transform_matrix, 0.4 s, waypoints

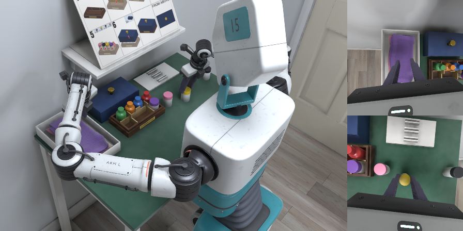R 475 -348 67, 25 -3 -97, -13 -99 0, 39. L 602 150 141, 30 -12 -95, 10 -98 15, 37. Base. Camera -263 754 1194, 41 -58 -70, -76 -64 8
right matrix: 0.958 -0.135 0.254 0.475 -0.131 -0.991 -0.034 -0.348 0.256 -0.001 -0.967 0.067; gripper: 0.039
left matrix: 0.948 0.100 0.302 0.602 0.141 -0.983 -0.117 0.150 0.286 0.154 -0.946 0.141; gripper: 0.037
base: 0.000 0.000 0.000

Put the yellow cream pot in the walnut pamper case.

right matrix: 0.958 -0.135 0.253 0.475 -0.131 -0.991 -0.033 -0.348 0.256 -0.001 -0.967 0.085; gripper: 0.036
base: 0.000 0.000 0.001
